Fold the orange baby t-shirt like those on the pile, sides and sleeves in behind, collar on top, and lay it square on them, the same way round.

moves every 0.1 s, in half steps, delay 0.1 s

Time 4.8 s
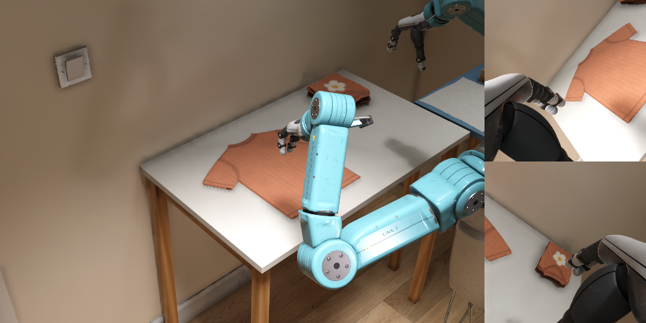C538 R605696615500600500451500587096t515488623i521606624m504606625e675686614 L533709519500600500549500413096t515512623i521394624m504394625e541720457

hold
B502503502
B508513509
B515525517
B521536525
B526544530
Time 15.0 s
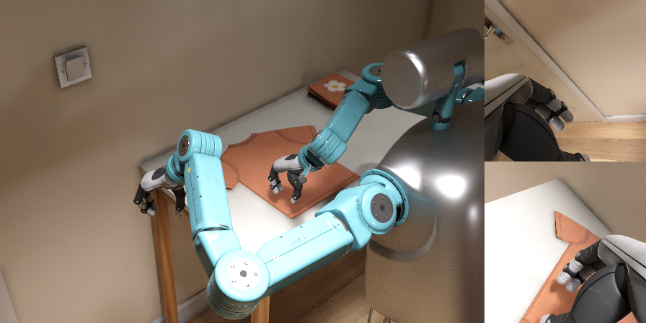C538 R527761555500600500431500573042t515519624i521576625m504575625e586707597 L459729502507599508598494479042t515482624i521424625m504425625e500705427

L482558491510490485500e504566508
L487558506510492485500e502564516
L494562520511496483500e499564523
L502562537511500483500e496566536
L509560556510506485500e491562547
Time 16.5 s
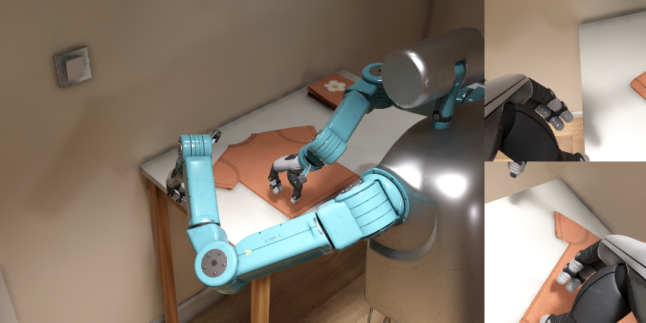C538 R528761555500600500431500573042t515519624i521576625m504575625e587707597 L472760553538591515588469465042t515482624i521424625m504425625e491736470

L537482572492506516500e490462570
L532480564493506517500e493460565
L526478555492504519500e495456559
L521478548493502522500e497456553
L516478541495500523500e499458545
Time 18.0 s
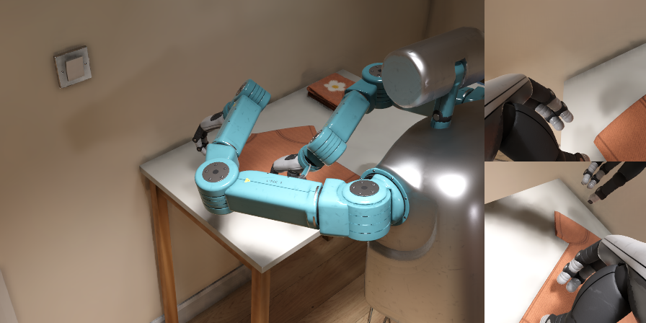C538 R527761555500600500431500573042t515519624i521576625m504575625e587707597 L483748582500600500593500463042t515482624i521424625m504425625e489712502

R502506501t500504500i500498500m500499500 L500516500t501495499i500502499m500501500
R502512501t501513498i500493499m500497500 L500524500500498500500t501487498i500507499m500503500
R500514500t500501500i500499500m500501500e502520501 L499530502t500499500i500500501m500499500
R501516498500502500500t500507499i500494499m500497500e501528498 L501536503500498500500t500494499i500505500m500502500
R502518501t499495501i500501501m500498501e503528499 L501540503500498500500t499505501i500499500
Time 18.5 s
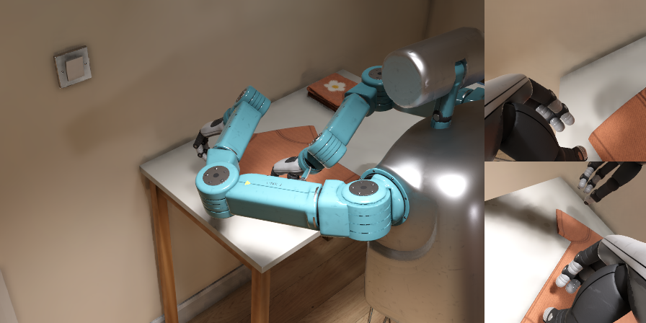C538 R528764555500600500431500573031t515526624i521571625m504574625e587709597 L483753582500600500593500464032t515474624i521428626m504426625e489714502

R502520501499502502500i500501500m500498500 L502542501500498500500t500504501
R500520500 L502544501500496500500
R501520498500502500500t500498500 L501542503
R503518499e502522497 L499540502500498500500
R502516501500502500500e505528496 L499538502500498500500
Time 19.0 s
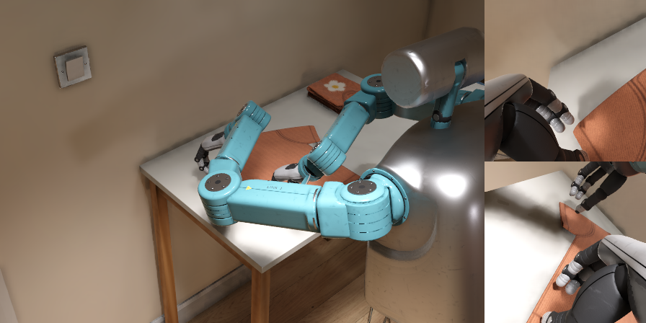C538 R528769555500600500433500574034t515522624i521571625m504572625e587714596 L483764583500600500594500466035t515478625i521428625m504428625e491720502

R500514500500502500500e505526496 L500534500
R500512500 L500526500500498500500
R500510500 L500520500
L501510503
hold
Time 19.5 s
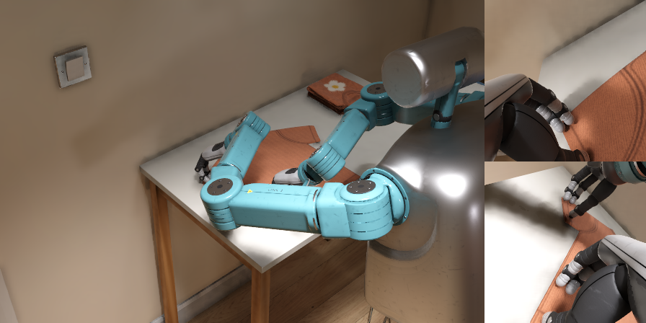C538 R528772555500600500433500575034t515522624i521571625m504572625e588720596 L483772583500600500595500468035t515478625i521428625m504428625e492723502

L500500500
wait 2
R500502500 L500502500
L500504500
R500502500
hold
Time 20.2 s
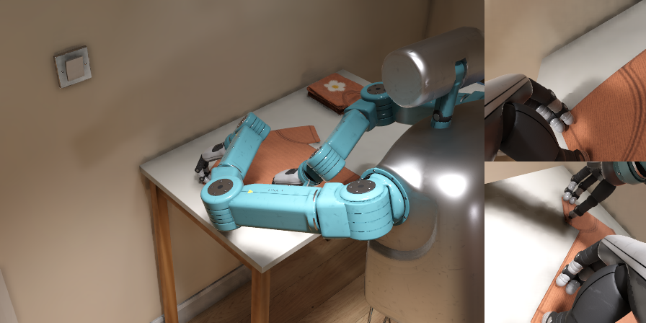C538 R528772555500600500433500575034t515522624i521571625m504572625e588720596 L483772583500600500595500468035t515478625i521428625m504428625e492724503

hold
hold
R500502500 L500502500
R500504500e503516499
hold
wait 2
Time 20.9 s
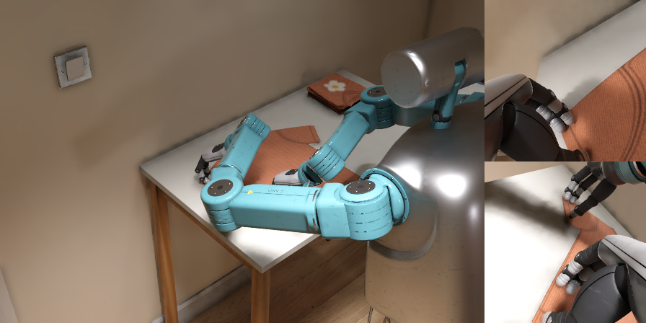C538 R528773555500600500433500575034t515522624i521571625m504572625e588722596 L483773583500600500595500468035t515478625i521428625m504428625e492724503

hold
R500502500 L500502500
L500504500
R501502498
Rt501499500
R500502500
Lm500500501
Li500500501
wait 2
Rm500500501
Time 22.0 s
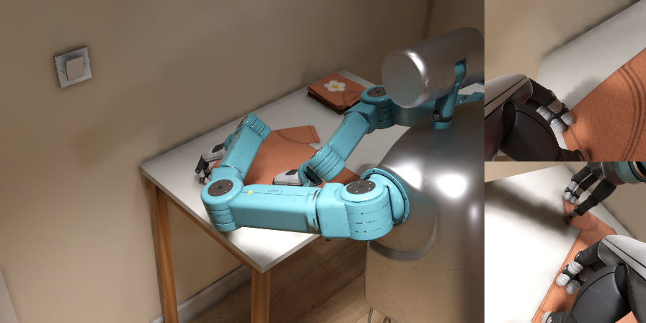C538 R528773555500600500433500575034t515522624i521571625m504572625e589722596 L483773583500600500595500468035t515478625i521429626m504428626e492724503

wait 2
Rm500499500 Lt500499500i500502500m500501500
R499502502t500504500i500496500m500494499 Lt500494500i500507500m500506500
R498504503 L500504500
R497504505500502500500t500504500i500496500m500495500 L500504500500500500500t500494500i500508500m500505500
R495502504t500504500i500496500m500496500 Lt500495500i500508500m500505500
R495502504t500504500i500496500m500496500 Lt500495500i500508500m500505500
R496502507t500504500i500496500m500495500 Lt500495500i500508499m500505500
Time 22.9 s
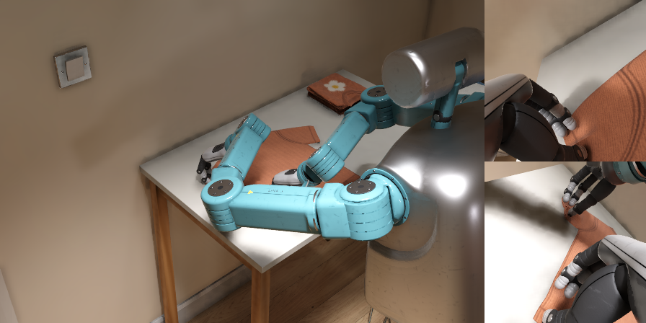C538 R528773556500600500434500575025t515525624i521567625m504565625e588722596 L483773583500600500595500468020t515472625i521437626m504435625e492724503

R496502507t500504500i500496500m500495500 Lt500494500i500508499m500505500
R496502507t500504500i500496500m500495500 Lt500494500i500507500m500505500
R495502504t500504500i500496500m500495500 Lt500493500i500506500m500505500
R495504504t500505500i500496500m500495500 Lt499493500i500507499m500505500
R497502505t500505500i500496500m500495500 Lt499492499i500506498m500505500
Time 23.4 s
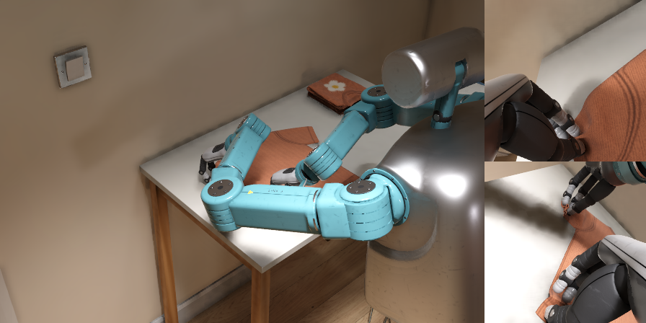C538 R527773557500600500434500575015t515530624i521561625m504559625e589722596 L483773583500600500595500468006t516466625i521447626m504442626e492724503

R497502505t500505500i500496500m500495500 Lt500492499m500505500
Rt500505500i500496500m500495500 Lt500496499i500502500m500506500
Rt500505500i500495500m500495500 Lm500506499
R499504502t500506500i500495500m500494500 Lt501487496i499507498m500503498
Rt500507499i500494499 Lt502471489i497516493m500507495
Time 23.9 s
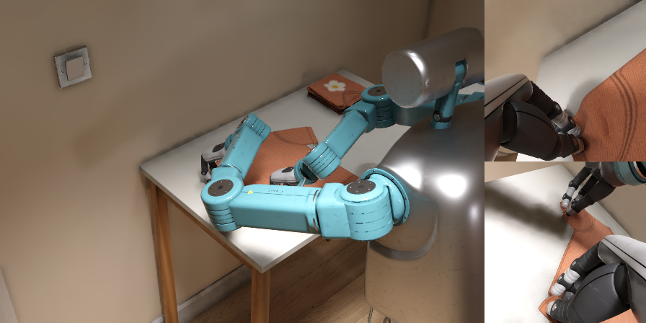C538 R526773558500600500434500575003t515535625i521555626m504552626e589722596 L483773583500600500595500468000t515464626i522450626m504450626e492724503

Rt500503499i500493499m500498499 Lt505458479i496525487m501511493
Rt501512497m500495498 Lt505456476i495527485m501512493
Rt503527490i498485494m501490495
Rt505540481i497477488m501486492 Lt506459477
Rt506544476i497474485m501484490 Li496526485
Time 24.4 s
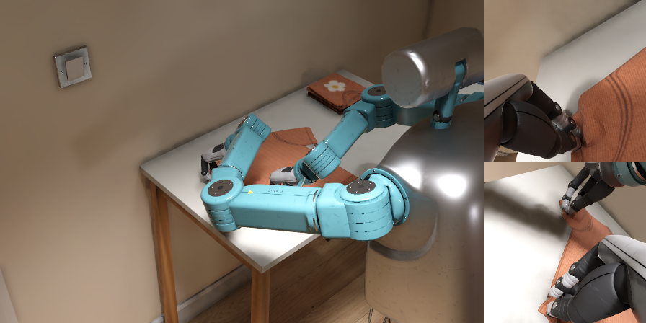C538 R526773558500600500434500575000t515536626i521551626m504550627e589722596 L483773583500600500595500468000t514458625i522451625m505451625e492724503

Ri497474485 Lm500513493
hold
R500504500i497475486
R500502500499500502500 L500496500
R501498498 L502488501497502501500
R501492498499500502500 L502480504496504502500e498482506
R503488499498500503500 L504474505496506502500
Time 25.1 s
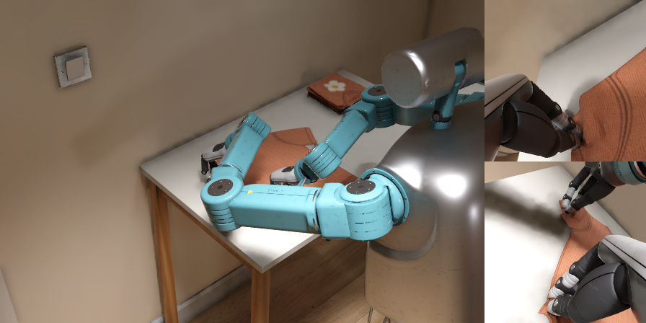C538 R526773558499600500434500575000t515538625i521550625m505549626e589722596 L483772583500600499594500467000t514457625i522451625m505449626e492724503

R504486501495500504500 L506472506496508502500
R504486501495500504500 L509472508494510501500
R506486499497500505500 L511470509493510503500
R507486500497500505500 L511472509493510503500
R508488503495500504500 L511476509496512502500
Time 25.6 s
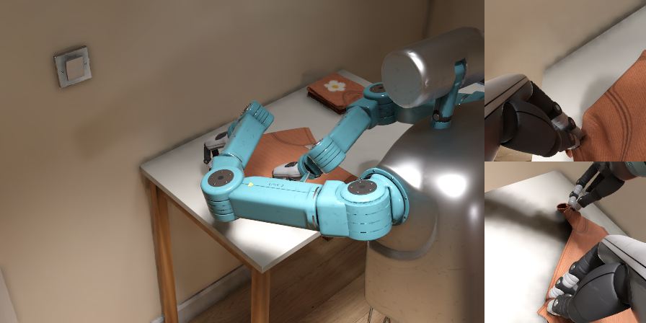C538 R527769557495600496434500575000t515538625i521550625m505549626e590721599 L485764585498600495592500460000t514456624i522452625m505449626e492719506

R507490504495500504500 L511480509496512502500
R506492502 L511484509496508502500
R504494501499500502500 L507490507496506502500
R502498501499500502500 L502496504
R500500500
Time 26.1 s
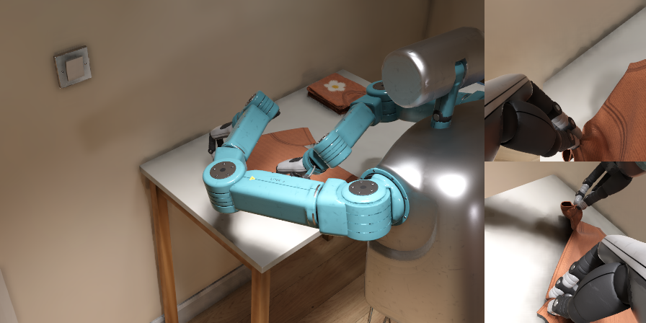C538 R529766558492599493434500575000t515538625i521550625m505549626e593721601 L488759587495599491588500452000t514456624i522452625m505449626e493716508

R500500500 L502500501
hold
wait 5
R502498501499500502500 L505494503498504499500
R505494503498500503500 L511486509497508501500
R507492504494500506500 L516480513495510504500
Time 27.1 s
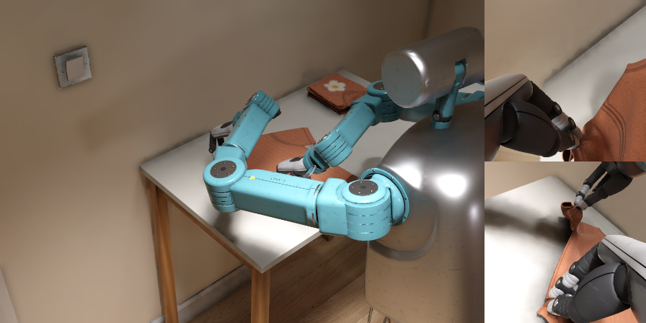C538 R529766558491599493434500575000t515538625i521550625m505549626e593721602 L488759587495599490587500451000t513456624i521452625m505449626e493716509

R508490505494500506500 L518478516495512504500
R510490507493500507500 L521476519495514504500
R513492506493500507500 L525478521494516506500
R515494510492500509500e525500524 L528482523493518507500e512478525
R514494512491500511500 L532488528491522506500
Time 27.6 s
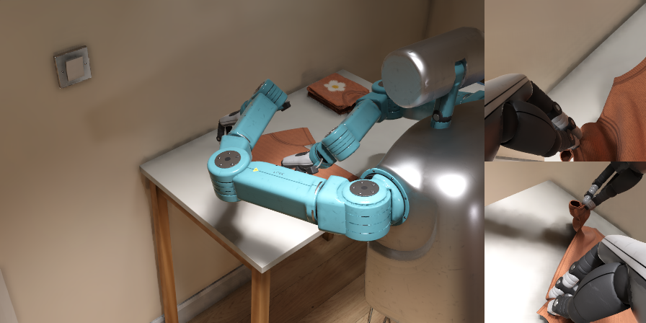C538 R531763559486598487434500575000t515538625i521550625m505549626e597722606 L493753592490599487581500441000t513456624i521452625m505449626e495712514

R516496513491500511500 L535490530491524506500
R518498512490500512500 L537494531492524509500
R518498512490500512500 L539496532492524509500
R517500514491500511500 L539498532492524509500
R516502513491500511500 L538504530493522510500
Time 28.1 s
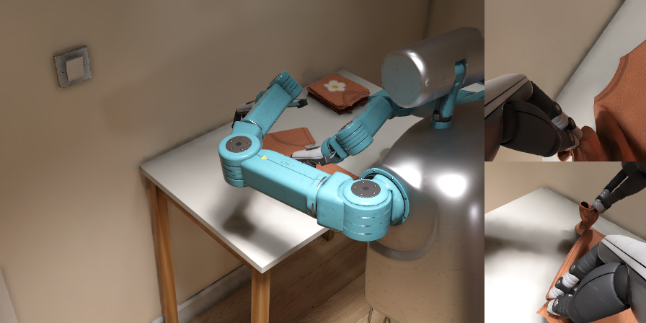C538 R535762562476595479434500575000t515538625i521550625m505549626e606724613 L501751599480596482568500427000t513456624i521452625m505449626e501709522

R516504513491500511500 L535510527493520510500
R517506511491500511500 L531516525493518510500
R514506512492500509500 L530520524495516511500
R511508509493500507500 L526520522496514509500
R510508507493500507500 L524520518496514507500
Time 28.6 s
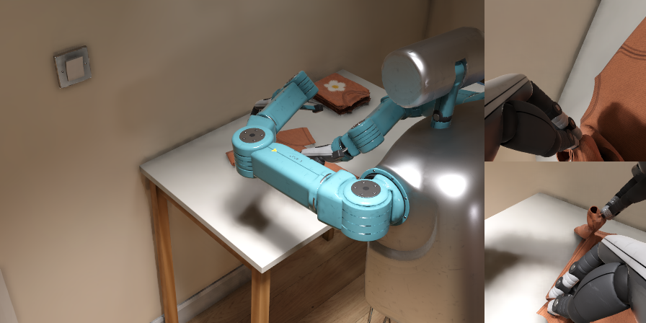C538 R539763565466590471434500575000t515538625i521550625m505549626e617728618 L511753607467592480552501415000t513456624i521452625m505449626e508709529

R508506505496500507500 L519518515497512505500
R507506504497500505500 L514514512497508505500
L507508507e509494508
R502502501e502494504 Lm500515491
Li497522487
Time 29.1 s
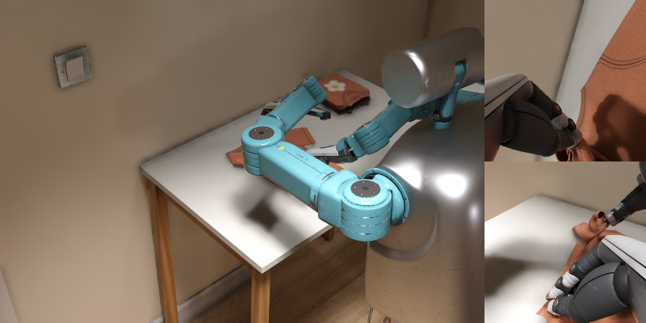C538 R540764566462587467434500575000t515538625i521550625m505549626e623731619 L515757611461590480544500410000t512455624i521455624m505448626e512710533

hold
hold
L500500500
hold
hold
hold
hold
Lt508465479
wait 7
R500500500497500505500 L502502501499502502500
R500500500493500507500 L505504503499504504500
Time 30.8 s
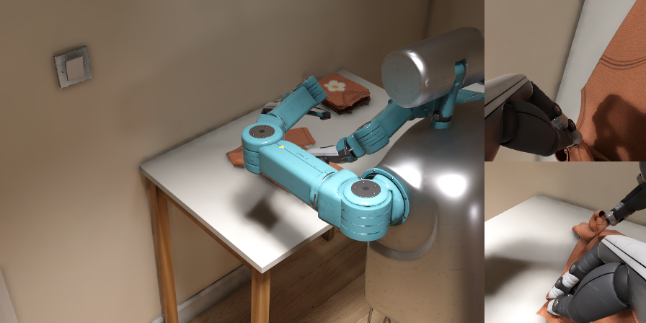C538 R540765567462587467434500575000t515538625i521550625m505549626e622730619 L515757611461590480544500410000t512453623i521456623m505447627e512710533

R500502500491500511500 L507508504498504506500
R500502500490500512500 L507510504497504508500
R500502500487500516500 L507510507496506509500
R500504500484500518500 L507512507496506509500
R500504500482500520500 L507514507495508511500
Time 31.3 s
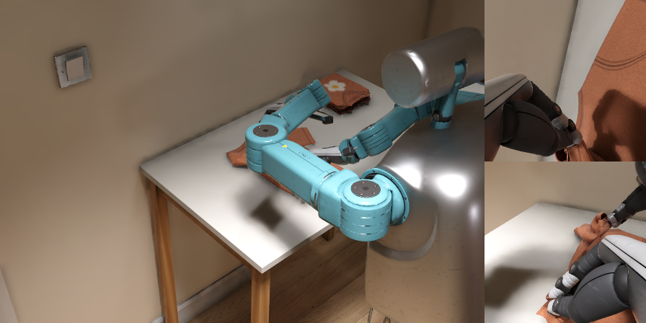C538 R540764566454579460434500575000t515538625i521550625m505549626e629734620 L516759612455587480541500409000t512453623i521457623m505447627e514710534

R500504500482500520500 L508516505495508511500e514514507
R501506498484498521500 L507516504496506509500e513520506
R500506500485500519500 L507516504496506509500e513520506
R498508499485500516500 L506516506496506509500
R498508499485500516500 L506518506497506508500
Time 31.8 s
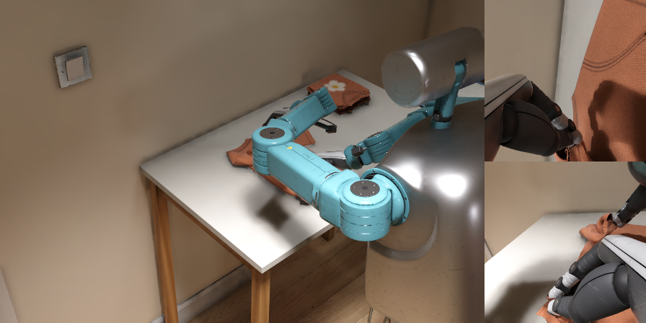C538 R540765566442564449434499575000t515538625i521550625m505549626e640741618 L518763613446582480536500407000t512453623i521457623m505447627e518714536

R500508500487500516500e527520489 L505518503498506506500
R500508500490500512500 L503514502498506506500e507518500
R498508499492500509500 L502510504498504506500e507520500
R501506498493500507500 L502510501499502504500e506516502
R501504498497500505500 Le503510499
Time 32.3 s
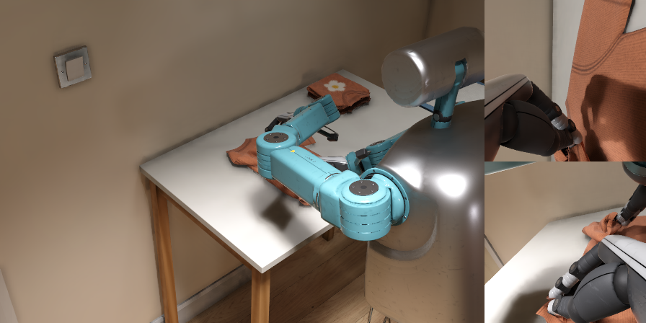C538 R539767565435549442434500575000t515538625i521550625m505549626e646746616 L519767614440577481530500405000t512453623i521457623m505447627e520718537

R500500500
L500500500
hold
hold
R498498496499500502500
R493496493498500503500
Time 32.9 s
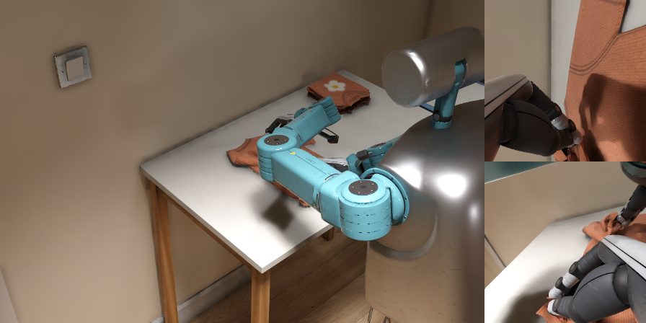C538 R539767565434547442434500575000t515538625i521550625m505549626e647747615 L519768615439577481530500405000t512453623i521457623m505447627e521719537

R489494491495500504500
R488492490495500504500
R486490488497500505500
R486490488497500505500
R486490488496500507500
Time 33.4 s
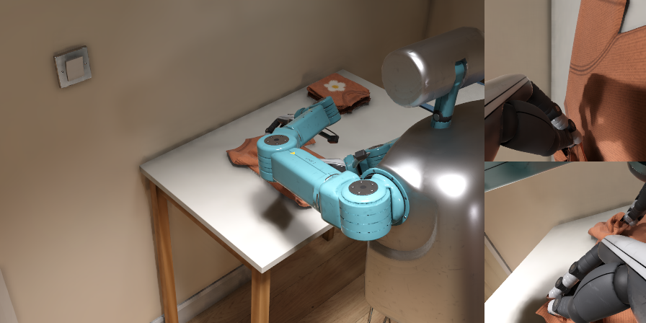C538 R536765563432543441434500575000t515538625i521550625m505549626e645749613 L519768614439577481530500405000t512453623i521457623m505447627e521719537

R484488487493500507500
R485490490494500506500
R488490492496500507500
R491492492497500505500
R493494493498500503500
